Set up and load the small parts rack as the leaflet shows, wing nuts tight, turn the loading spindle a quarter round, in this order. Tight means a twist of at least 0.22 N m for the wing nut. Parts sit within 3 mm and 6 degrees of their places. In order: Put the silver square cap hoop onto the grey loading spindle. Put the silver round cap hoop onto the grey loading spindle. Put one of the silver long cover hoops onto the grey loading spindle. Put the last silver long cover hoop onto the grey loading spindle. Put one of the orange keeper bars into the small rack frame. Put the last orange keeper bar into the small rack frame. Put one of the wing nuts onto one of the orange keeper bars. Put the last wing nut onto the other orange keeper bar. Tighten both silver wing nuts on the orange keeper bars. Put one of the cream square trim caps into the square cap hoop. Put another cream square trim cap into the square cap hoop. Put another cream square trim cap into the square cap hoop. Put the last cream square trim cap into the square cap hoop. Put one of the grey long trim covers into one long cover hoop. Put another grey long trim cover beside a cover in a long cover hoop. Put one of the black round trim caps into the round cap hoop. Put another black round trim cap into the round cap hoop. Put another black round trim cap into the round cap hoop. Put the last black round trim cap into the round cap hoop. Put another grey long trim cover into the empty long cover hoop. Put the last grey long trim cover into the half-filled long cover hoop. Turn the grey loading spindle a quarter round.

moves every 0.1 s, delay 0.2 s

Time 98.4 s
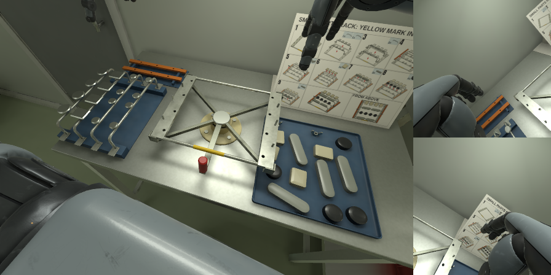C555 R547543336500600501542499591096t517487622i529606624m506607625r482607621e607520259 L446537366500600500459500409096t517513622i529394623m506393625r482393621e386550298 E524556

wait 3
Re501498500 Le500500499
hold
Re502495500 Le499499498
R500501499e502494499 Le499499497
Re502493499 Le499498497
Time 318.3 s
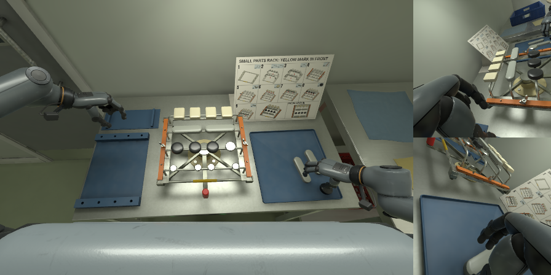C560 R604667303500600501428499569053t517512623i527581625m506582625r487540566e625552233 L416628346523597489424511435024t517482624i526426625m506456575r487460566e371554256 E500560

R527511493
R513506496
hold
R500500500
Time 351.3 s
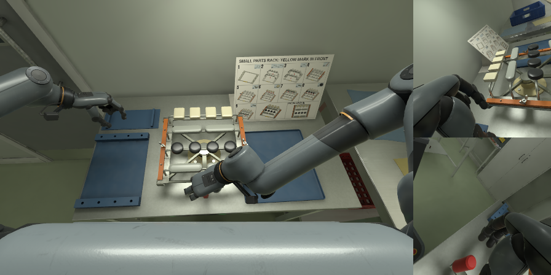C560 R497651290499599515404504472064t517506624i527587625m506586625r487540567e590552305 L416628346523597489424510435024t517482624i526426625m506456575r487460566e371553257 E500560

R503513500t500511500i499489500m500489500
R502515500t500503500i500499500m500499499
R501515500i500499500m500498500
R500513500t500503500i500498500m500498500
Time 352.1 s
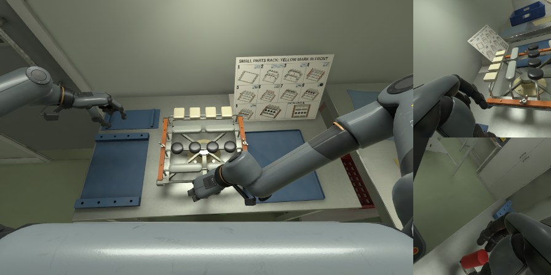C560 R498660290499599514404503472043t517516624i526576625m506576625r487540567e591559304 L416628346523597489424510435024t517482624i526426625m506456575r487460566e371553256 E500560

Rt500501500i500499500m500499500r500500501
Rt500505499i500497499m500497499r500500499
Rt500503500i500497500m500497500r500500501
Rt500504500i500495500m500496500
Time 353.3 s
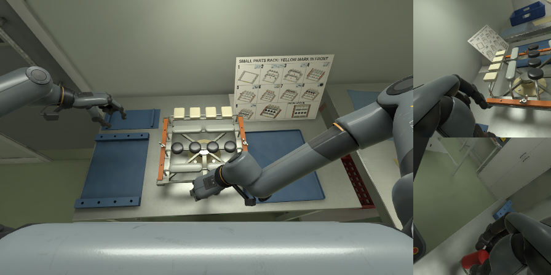C560 R498660290499599515404503472021t517527624i525566625m506565625r487540567e591559304 L416628346523597489424511435024t517482624i526426625m506456575r487460566e371553256 E500560

Rt500505500i500501500
Rt500505499i500496499m500496499r500500499
Rt501511496i499491498m500492497r500500497
Rt501512496i499490498m500491497
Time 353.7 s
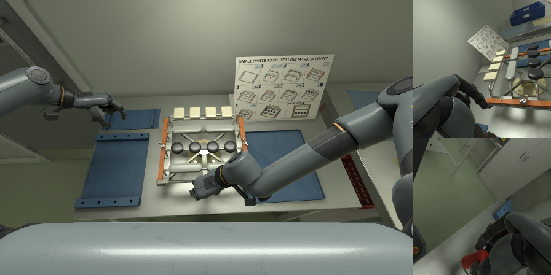C560 R498660290499599515404504472019t517531624i525566625m506566625r487540567e591559304 L416628346523597489424510435024t517482624i526426625m506456575r487460566e371553256 E500560

Rt501513496r500500497
R503500500500498500500r500500497
R509500501500494500500r500500497
R516500502500491500500t502513496i499491497m500492497r500500497
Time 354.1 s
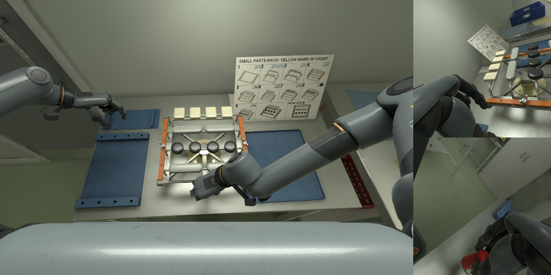C560 R498660290499599515404503471016t517531623i525564625m506564624r487540564e591560304 L416628346523597489424511435024t517482624i526426625m506456575r487460566e371553256 E500560

R522501503500489499500t502514495i499489496m500490496r500500497
R527501505500487499500t502515495i499488496m500489496
R531501508500485499500t502516494i499487496m500488495r500501497
R533501511500483500500
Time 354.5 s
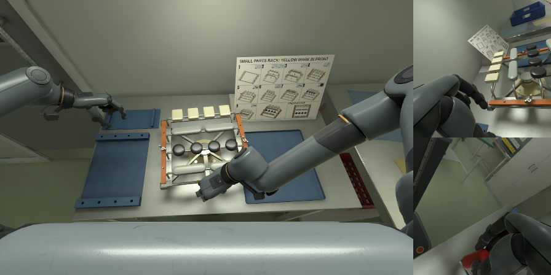C560 R504660291497599514409503458015t517533623i525565625m506565625r487540560e591553305 L416628346523597489424511435024t517482624i526426625m506456575r487460566e372553256 E500560

R534501514500481500500
R534500518500480499500m500488496r500501499 L501500501
R534500522501479499500e488480505
R533501526501478499500e497490501
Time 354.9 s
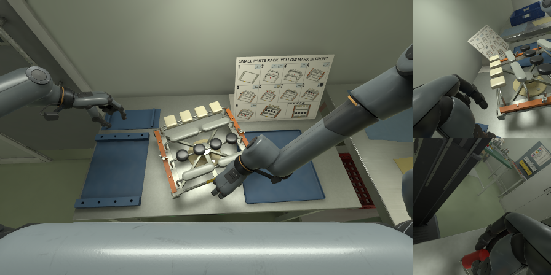C560 R516660295492599513424502435015t517533623i525565625m506565625r487541558e587541308 L416628346523597489424511435024t517482624i526426625m506456575r487460566e371553257 E500560

R534501531500477499500e497496501 L501500500
R532501535500476499500e493498503
R527501537501476499500e494502503
R522501538501477499500e495507503
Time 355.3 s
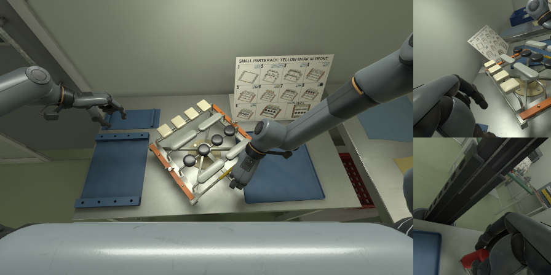C560 R529660305488599510449502414015t518533623i525565625m506565625r487542557e584536310 L416628346523597489424511435024t517482624i526426625m506456575r487460566e371553257 E500560

R519501540501477499500e496513503
R515501541501478500500e495515504
R511501541501479500500e493518504 Le500499500
R507501540502480500500e491519504
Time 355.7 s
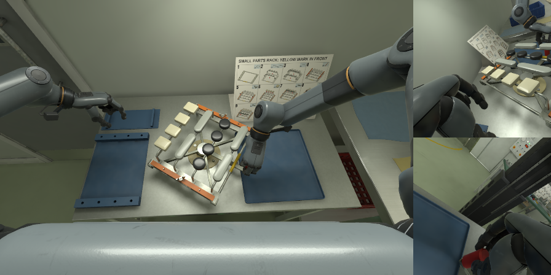C560 R539660318486599505482502402015t518533623i525565625m506565625r487542557e582539311 L416628346523597489424511435024t517482624i526426625m506456575r487460566e371553257 E500560

R503501538502481500500t501515495m500488495r500501499e489519504
R500501535501483500500e485518505
R497501531501485500500e486518504
R495501527501487500500e487517503
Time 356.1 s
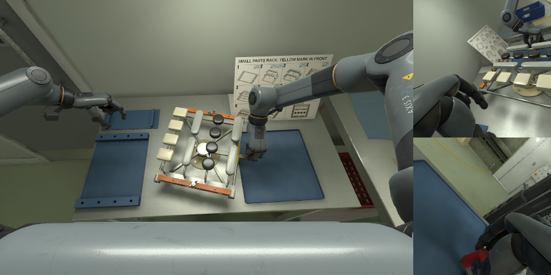C560 R543660332485599501512503401015t518533623i525565625m506565625r486543557e579547312 L415628346523597489424510435024t517482624i526426625m506456575r487460566e370553257 E500560

R493501524502489501500e487513503
R493501518501492501500
R493501511
hold
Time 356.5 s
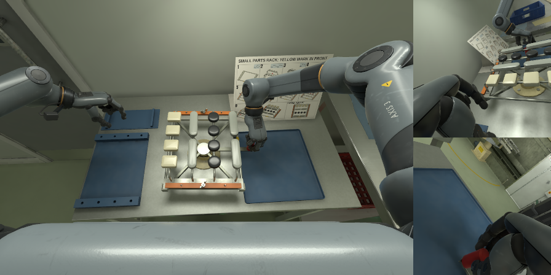C560 R544660341486599498530503405015t518533623i525565625m506565625r486543556e573553313 L415628346523597489424510435024t517482624i526426625m506456575r487460566e370553257 E500560

hold
hold
R493501502501500501500t500509498i499492498m500493498
Rt500502500i500499500m500499500
R493500502t500499500i500501500m500501500
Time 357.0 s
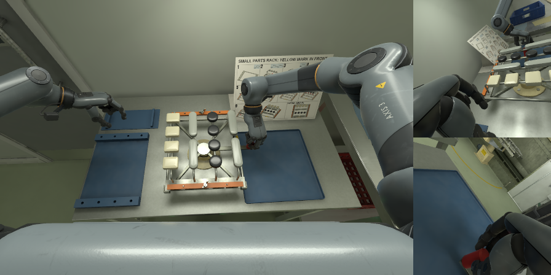C560 R544660343486599498532502405015t518533623i525565625m506565625r486543556e572554314 L415628346523597489424510435024t517482624i526426625m506456575r487460566e370553257 E500560

Rt500498500i500501500m500501500
Ri500500499m500501499
Rt500497500i500499499m500503500
R498496501t500492500i500502499m500507500r500499503 L501500501
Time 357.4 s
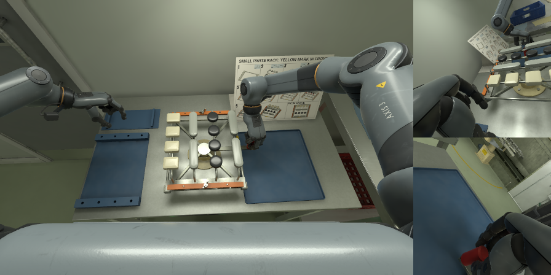C560 R543660343486599498532503405020t518532623i526571626m506566625r486543556e572554313 L416628346523597489424510435024t517482624i526426625m506456575r487460566e371553257 E500560

R499491500t500486500i501508499m500511500r500498506
R502481501t499481501i501514499m500515500r500498507
R506472500t499484500i501515499m500512499r500498507
R514462500i501507500
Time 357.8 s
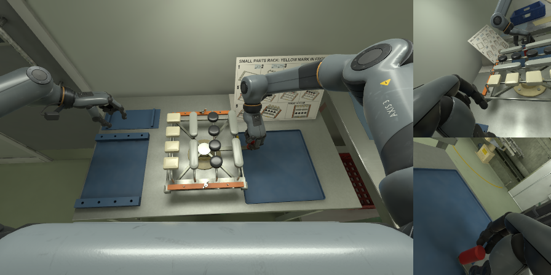C560 R543657343485599499532504405037t518522623i526576625m506575625r487541560e573552313 L416628346523597489424510435024t517482624i526426625m506456575r487460566e371553257 E500560

R521456500i500501500m500503500r500500503
R525454500499500499500 L501499499
R525457500498500499500r500500501
R519467501i500499500
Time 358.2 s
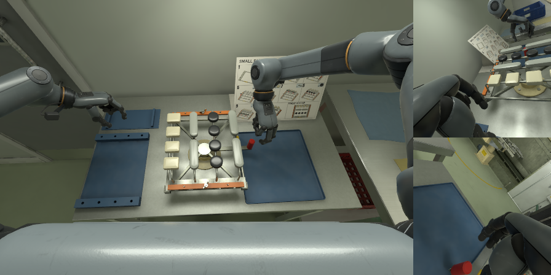C560 R550640343485599499532504405060t516509623i527586624m506585625r487540566e581540311 L416628346523597489424511435024t517482624i526426625m506456575r487460566e371553257 E500560

R512478501
R505490500 L498500500
hold
hold
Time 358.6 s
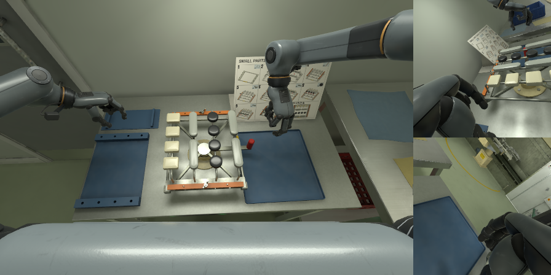C560 R557627343486599498532503405060t516509623i527585624m506585625r487540567e587531307 L416628346523597489424511435024t517482624i526426625m506456575r487460566e371553257 E500560

hold
hold
hold
hold
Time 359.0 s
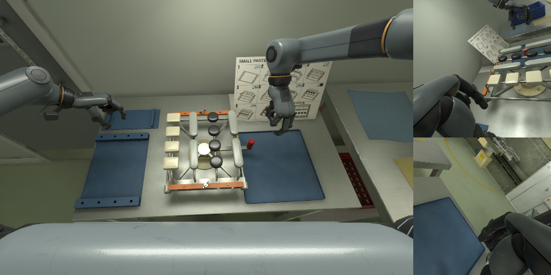C560 R557627343486599498532502405060t516509623i527585624m506585625r487540567e587530307 L416628346523597489424510435024t517482624i526426625m506456575r487460566e371553256 E500560

hold
hold
hold
hold
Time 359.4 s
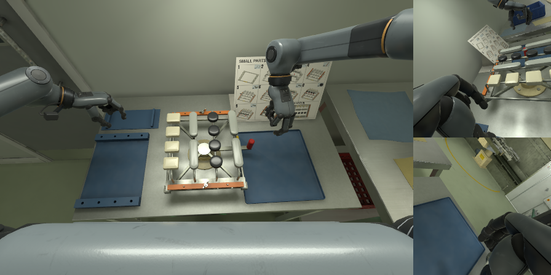C560 R557627343486599498532502405060t516509623i527585624m506585625r487540567e587531307 L416628346523597489424510435024t517482624i526426625m506456575r487460566e371553257 E500560

done
